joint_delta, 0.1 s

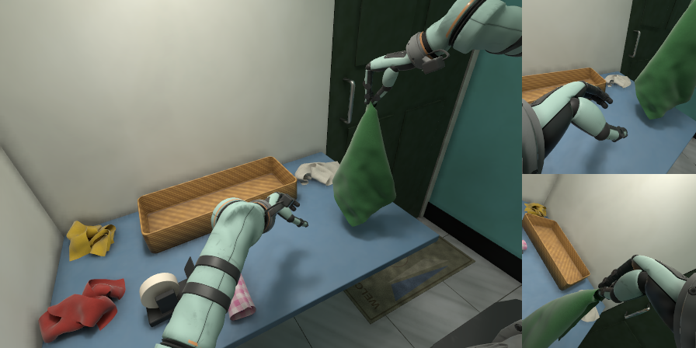R joints 108 58 -60 109 96 -92 87, 540 -49 1152, 23 8 -97, 91 33 25, 0, tips 13 33 105, 19 41 105, 2 38 104. L joints 36 63 -22 114 102 -54 58, 500 157 940, -16 -75 -64, -98 21 1, 49, tips 12 -9 105, 18 -70 106, 4 -71 105. Torso joints 198. Base. Camera 98 397 1370, 77 -30 -56, -42 -91 -8

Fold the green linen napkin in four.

Rt502522490i497486493m501495497 L500500500500500500500501t500500500i500500500m500500500 B500500500
